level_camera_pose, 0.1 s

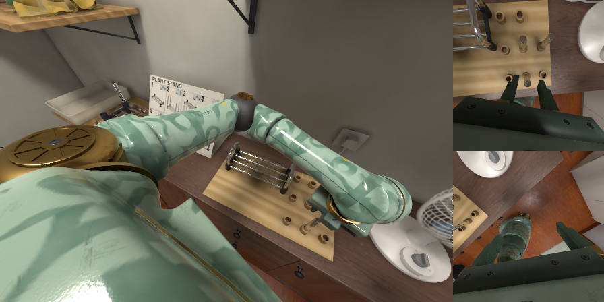R 433 328 -123, -1 100 0, 56 0 -83, 110. L 270 434 145, 19 96 19, 70 0 -72, 39. Base. Head 46 49. Camera 1379, 0 75 66, 100 0 0
R608582219499600500556500417110 L567608286519596519570500428039 B500500500 E500500

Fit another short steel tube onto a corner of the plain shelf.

L567611286
